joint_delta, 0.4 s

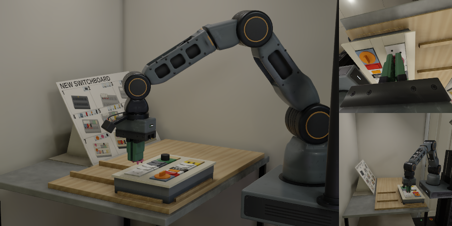R joints -40 29 93 0 58 -50, 434 317 119, 1 0 -100, 100 0 1, 5. Torso joints 496. Base. Camera -374 1537 504, 49 -85 -18, -86 -50 1

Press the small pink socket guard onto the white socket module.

R502506502500493498495 B500500500
